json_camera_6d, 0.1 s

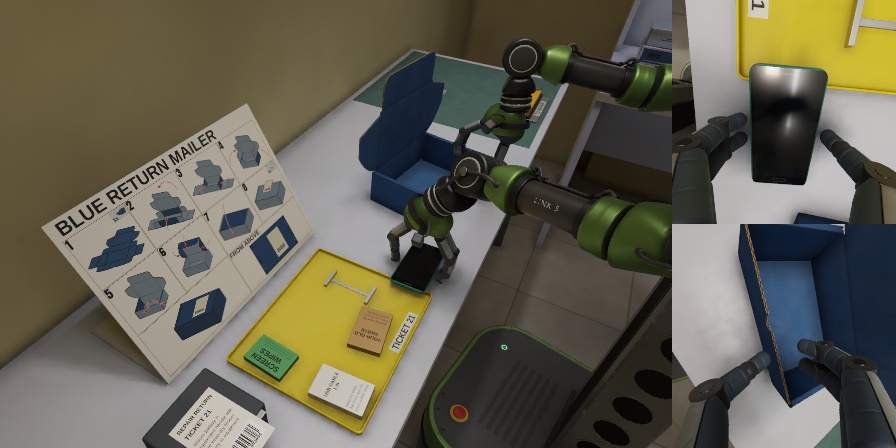R 300 -149 1023, -47 54 70, -60 -77 19, 30, tips 0 -24 145, 12 23 146, -12 23 146. L 164 79 893, -4 79 61, -87 -32 36, 80, tips 0 49 145, 12 -48 147, -12 -48 147. Base. Camera 667, 1 -75 -66
{"right": {"position": [0.300, -0.149, 1.023], "rotation": [-0.648, 0.331, -0.686, -0.602, -0.775, 0.195], "gripper": 0.030, "thumb": [0.000, -0.024, 0.145], "index": [0.012, 0.023, 0.146], "middle": [-0.012, 0.023, 0.146]}, "left": {"position": [0.164, 0.079, 0.893], "rotation": [-0.484, 0.514, -0.708, -0.874, -0.322, 0.364], "gripper": 0.080, "thumb": [0.000, 0.049, 0.145], "index": [0.012, -0.048, 0.147], "middle": [-0.012, -0.048, 0.147]}, "base": [0.000, 0.000, 0.000]}

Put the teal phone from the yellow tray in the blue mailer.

{"right": {"position": [0.313, -0.190, 1.038], "rotation": [-0.838, 0.069, -0.541, -0.340, -0.841, 0.420], "gripper": 0.030, "thumb": [0.000, -0.024, 0.145], "index": [0.012, 0.023, 0.146], "middle": [-0.012, 0.023, 0.146]}, "left": {"position": [0.164, 0.079, 0.893], "rotation": [-0.484, 0.514, -0.708, -0.874, -0.322, 0.364], "gripper": 0.080, "thumb": [0.000, 0.050, 0.145], "index": [0.012, -0.049, 0.147], "middle": [-0.012, -0.049, 0.147]}, "base": [0.000, 0.000, 0.000]}
